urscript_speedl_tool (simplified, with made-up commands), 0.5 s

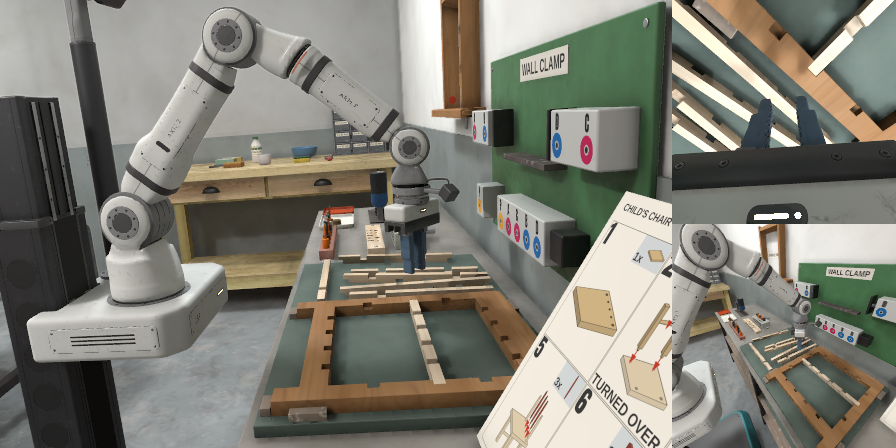R 127 291 955, -1 100 -1, -70 -1 -72, 24. Camera 383, -2 21 98, 100 8 0

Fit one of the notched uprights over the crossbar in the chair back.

speedl(in_tool([-0.143, -0.182, 0.007, 0.00, 0.00, -1.00]), a=5)
rq_move(200)
